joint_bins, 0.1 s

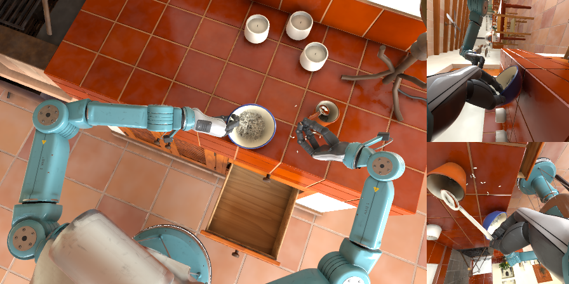R joints 102 56 -62 67 -49 86 -24, 640 -280 1046, 54 84 -2, -45 26 -85, 0, tips 14 37 124, 20 51 126, 3 50 124. L joints 105 25 -86 99 66 -29 -23, 610 -77 955, 67 -30 -67, 17 95 -26, 0, tips 16 -42 123, 23 -55 124, 2 -56 124. Torso joints 157. Camera 305 -156 1857, 24 10 -97, 37 -93 -1

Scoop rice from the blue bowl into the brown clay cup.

132 121 128 111 132 138 131 0 128 128 128 128 128 128 128 128 128 127 128 128 128 127 129 129 0 128 128 128 128 128 128 128 128 128 128
